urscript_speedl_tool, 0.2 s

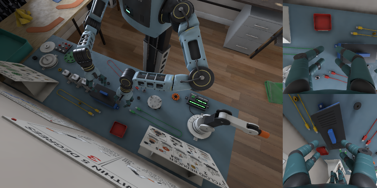R -274 718 371, 13 94 -32, 70 14 70, 53, tips 19 -34 131, 19 35 131, -19 35 131, -19 -35 131. L -114 717 263, -24 95 -20, -90 -14 41, 27, tips 19 21 131, 19 -22 131, -19 -22 131, -19 22 131. Base. Camera 1684, 0 92 40, 100 0 0

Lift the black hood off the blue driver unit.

speedl(in_tool([-0.026, -0.009, 0.068, 0.17, 0.47, -0.86]), a=5) # right
rq_move(133) # right
set_thumb([0.000, 0.000, 0.000]) # right
set_index([0.000, 0.000, 0.000]) # right
set_middle([0.000, 0.000, 0.000]) # right
set_ring([0.000, 0.000, 0.000]) # right
speedl(in_tool([0.004, -0.010, 0.001, 0.01, -0.01, 0.06]), a=5) # left
rq_move(194) # left
set_thumb([0.000, 0.000, 0.000]) # left
set_index([0.000, 0.000, 0.000]) # left
set_middle([0.000, 0.000, 0.000]) # left
set_ring([0.000, 0.000, 0.000]) # left
set_base([0.000, 0.000, 0.00])
